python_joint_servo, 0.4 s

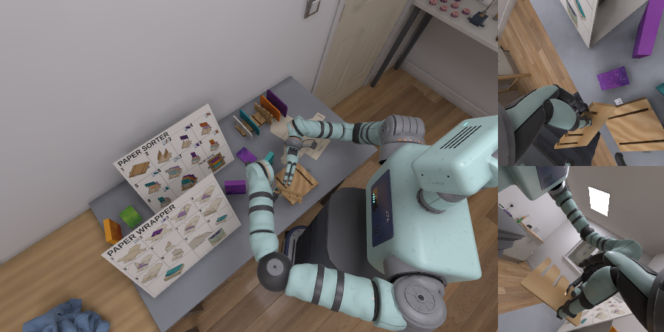R joints 2 34 -3 119 132 -81 -40, 326 -138 208, 7 71 -70, 10 70 71, 75, tips 13 -5 105, 21 84 106, 5 83 105. L joints 85 17 -79 80 -110 105 -66, 362 -90 181, -46 -56 -69, -5 -76 65, 0, tips 13 -33 105, 22 -45 106, 6 -47 105. Torso joints 337. Base. Camera 400 288 1107, 8 -45 -89, -98 -18 1
right.servo_j([0.028, 0.595, -0.059, 2.071, 2.302, -1.411, -0.691])
right.gripper.move(0.075)
right.move_thumb(0.013, -0.005, 0.105)
right.move_index(0.021, 0.084, 0.106)
right.move_middle(0.005, 0.083, 0.105)
left.servo_j([1.481, 0.297, -1.377, 1.388, -1.923, 1.837, -1.145])
left.gripper.move(0.000)
left.move_thumb(0.013, -0.033, 0.105)
left.move_index(0.022, -0.045, 0.106)
left.move_middle(0.006, -0.047, 0.105)
torso.move(0.337)
base.move(0.000, 0.000, 0.000)

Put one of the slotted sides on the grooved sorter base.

right.servo_j([0.028, 0.604, -0.052, 2.075, 2.315, -1.413, -0.687])
right.gripper.move(0.076)
right.move_index(0.020, 0.083, 0.105)
left.move_thumb(0.017, -0.059, 0.093)
left.move_index(0.018, -0.034, 0.102)
left.move_middle(0.005, -0.037, 0.100)
